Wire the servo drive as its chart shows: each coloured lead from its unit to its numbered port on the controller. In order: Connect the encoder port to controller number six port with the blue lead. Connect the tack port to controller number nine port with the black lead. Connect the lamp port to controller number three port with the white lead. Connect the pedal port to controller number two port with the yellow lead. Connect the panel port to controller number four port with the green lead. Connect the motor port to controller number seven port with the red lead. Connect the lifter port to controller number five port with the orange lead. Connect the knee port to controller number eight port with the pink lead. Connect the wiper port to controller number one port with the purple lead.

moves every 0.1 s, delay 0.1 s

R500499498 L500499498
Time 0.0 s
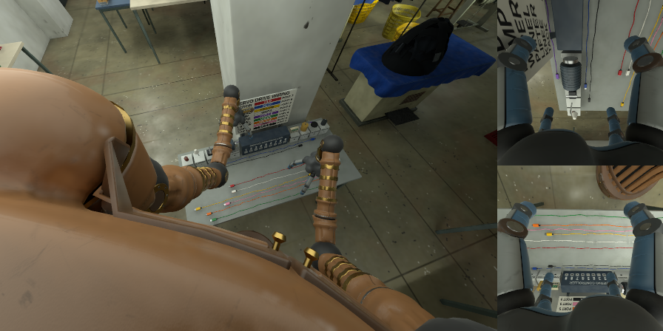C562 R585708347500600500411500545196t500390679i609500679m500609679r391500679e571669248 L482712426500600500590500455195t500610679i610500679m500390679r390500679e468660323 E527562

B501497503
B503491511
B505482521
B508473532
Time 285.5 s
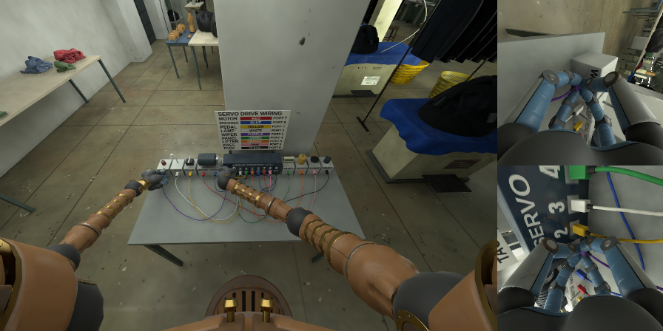C550 R469728424493570571429547447006t500490674i515495676m496515675r489500673e553653311 L358728422502562578427448543007t500511672i516506675m496484675r489499673e364637274 E500550

R501502502512501502500 L501502501512499498500
R501502503514502503500t500508495i478505487m504479487r515499491 L501502502513499498500
R501501504512501503500 L500501504512499499500
R501500506509500502500 L501500505509499500500m505518489r513503492
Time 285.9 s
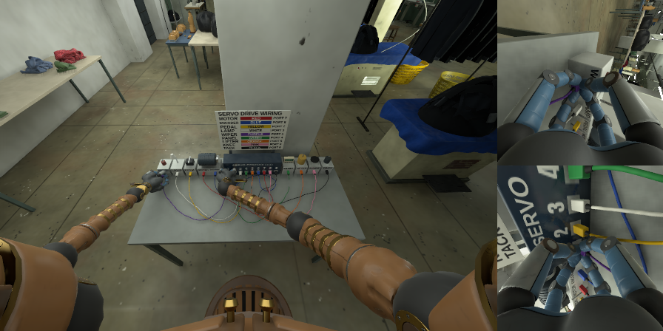C550 R469729425493559581427552456006t500490673i515495676m495515675r490501673e553656308 L358729423503550587425444535006t500511672i516506675m496485675r489499672e364636274 E500550

R501500507506500501500 L501499506506499500500
R501501508505500500500 L501500508505500500500i480491488
R501500507504500500500 L501500507r513500492
R501499507501500500500 L500498506500500500500i480494488m504518489
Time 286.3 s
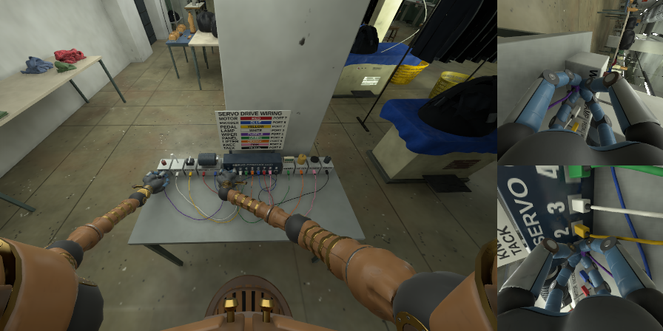C550 R469729427493551586426555461005t500490674i515495676m495515675r490501673e551657307 L358729424503541591424441529006t500510672i516506675m496484675r489500672e366637277 E500550

R501498507497500500500 L500497506497499500500
R501498507 L500497506497499500500
hold
hold
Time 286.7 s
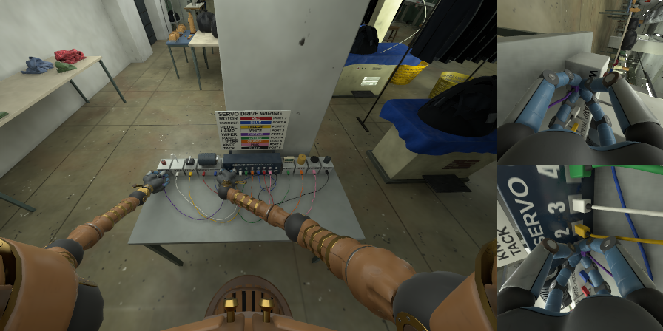C550 R469729427493553584426554460005t500490674i515495676m496515675r490501673e551656308 L358729425502544590424442530006t500510672i516506675m496484675r489499672e365637278 E500550

R501498501 L500498500
R501498496 L501498496
R501498496
R502498497 L501497498
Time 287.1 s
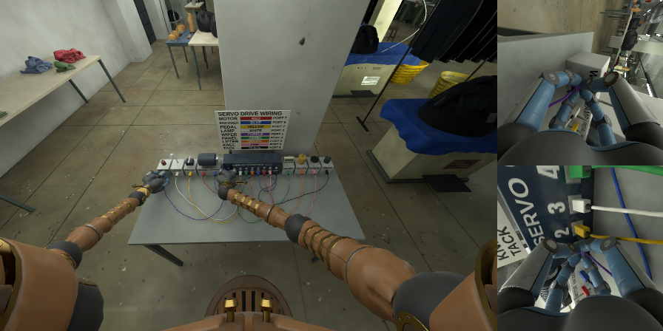C550 R469729425493553584426554460006t500490674i515495676m495515676r490501673e552657306 L358729423502544590424442530006t500510672i516506675m495484675r489499673e365638274 E500550

Ri479505487
Ri480505487m505480488
Rt500508495i480504487m504481488r513500491 Lt500496498i485496492m504514492r510501494
R501498500t500503498i487504492m504487492r507500495 L501498500t500499499i495498497m501505497r503500498
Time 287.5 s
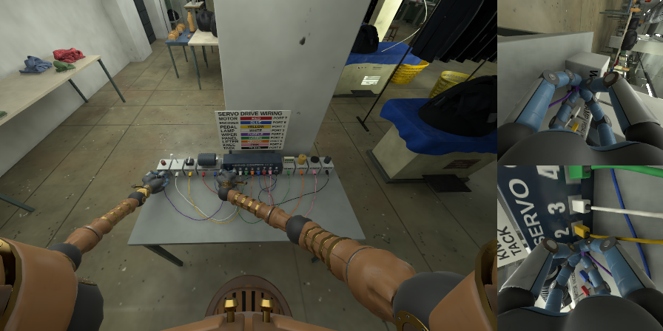C550 R469729425493553585426554460006t500490674i514495676m495515676r490500673e553657305 L359729422502544590424442530007t500510672i516506675m495484675r489499673e365638273 E500550

R501499501t500494503i498504499m504498499r496500502 L501498501t500501500i501500500m500499500r499500500
R501499499t500484505i511504503m504511503r484499506 L501498500t500501500m500499500
R501499496i513504503m504513503r483500506 L501498496t500502500i502500500m501499500r498500500
R501499490t500489503i513505503m505513503r487500504 L502498490t500502500i502500500m501499500r497500500
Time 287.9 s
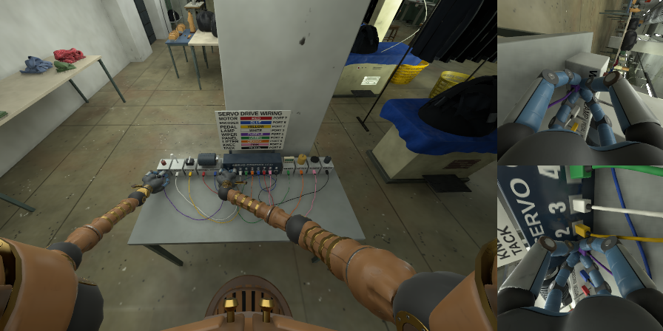C550 R469728425493553585426554460021t500479677i519496677m497520677r482500676e552657305 L358729423502544590424442530011t500512672i518506676m495481676r488499673e365638274 E500550

R501496484t500497501i509505502m502505501r495500501 L502496484m501499499r498500500
R502488476t500497500i509504500m501503500r496500500 L502488475t500507502i506498501m502494500r492500502
R503479468i504501500 L502478468t500511504i508496502m503492502r489501504
R505473466i500499500 L501472466t500512505i508496503m503492503r488501505
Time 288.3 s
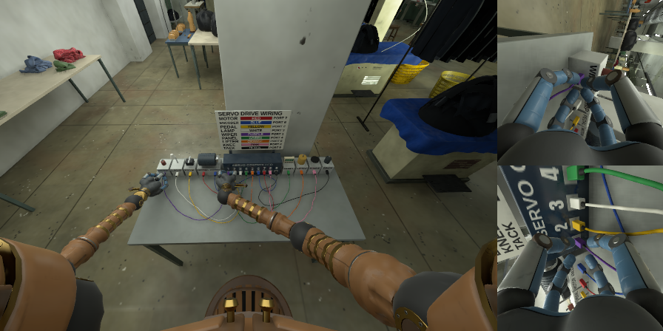C550 R469725416493553584426554460037t500472679i531502679m500528679r472500679e556661299 L358726414502544590424442530019t500517673i521505676m496478676r483499674e365641263 E500550

R507471468i497498500 L498470467500501500500t500508504i506496502m503495503r491501504
R510469471e513512473 L494469469t500505502
R513468472e511512470 L491468470t500503501r497500501e485484467
R515468471e507513464 L489467470t500502501m500499500
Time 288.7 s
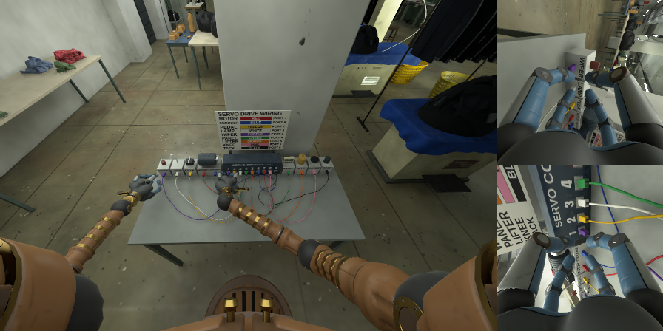C550 R473712404492553584426554460039t500471679i530500679m500529679r471500679e563668287 L356712401501544590424442530036t500528678i528500678m500472679r472500678e363642243 E500550

R517470469 L489469468m500499500
R517476470 L488475469
R515483472 L489482471
R513491478 L491490477e478467489
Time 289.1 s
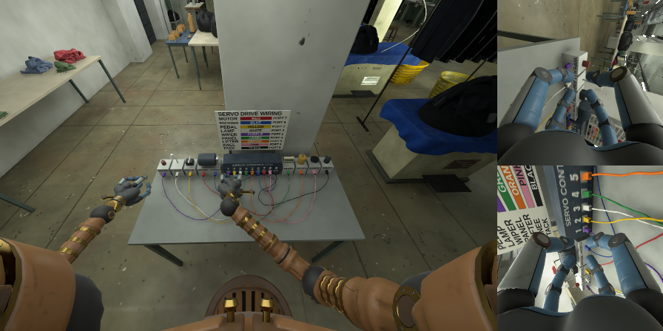C550 R479700391492553584426554459039t500471679i529500679m500529679r471500679e564675266 L350700388501544590424442530039t500529679i529500678m500471679r471500679e358634228 E500550

R509498483 L494498483e479469497
R506501490 L497501490e486479501
Le493490503
hold
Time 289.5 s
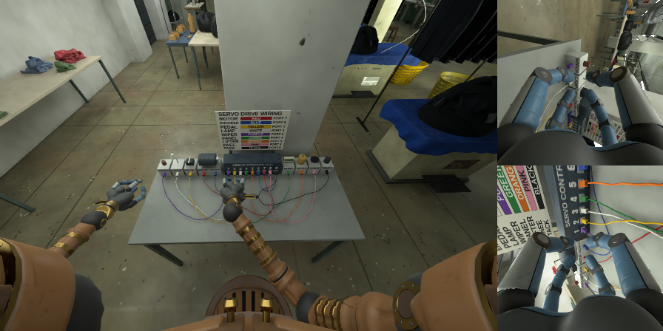C550 R483699385493553584426554460039t500471679i529500679m500529679r471500679e556676248 L347699382502544590424442530039t500529679i529500678m500471679r471500679e352624224 E500550

hold
hold
hold
hold
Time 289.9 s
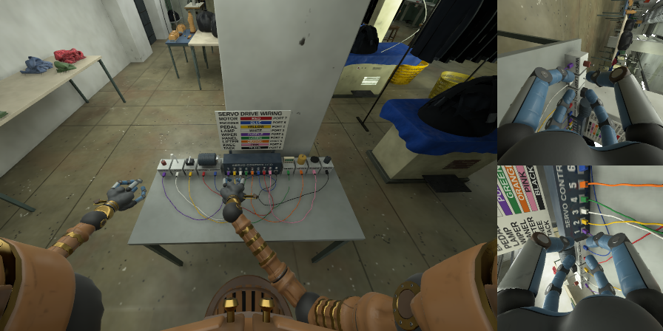C550 R483699385493553585426554460039t500471679i529500679m500529679r471500679e555676247 L347699382502544590424442530039t500529679i529500678m500471679r471500679e351624224 E500550

R501499497
hold
hold
hold
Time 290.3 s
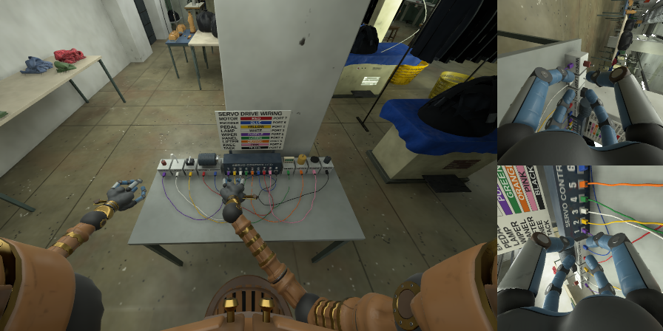C550 R483699385493553585426554460039t500471679i529500679m500529679r471500679e555676247 L347699382502544590424442530039t500529679i529500678m500471679r471500679e351624224 E500550

hold
hold
hold
hold
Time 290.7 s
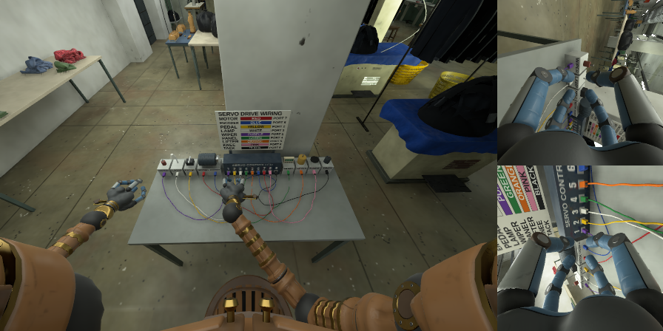C550 R483699385493553585426554460039t500471679i529500679m500529679r471500679e555676247 L347699382502544590424442530039t500529679i529500678m500471679r471500679e351624224 E500550

hold
hold
hold
hold
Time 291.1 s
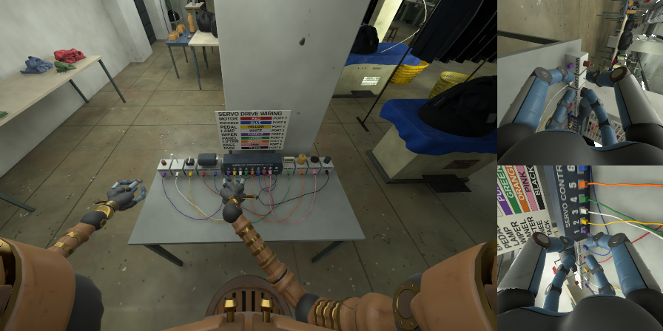C550 R483699385493553585426554460039t500471679i529500679m500529679r471500679e555676247 L347699382502544590424442530039t500529679i529500678m500471679r471500679e351624224 E500550

done
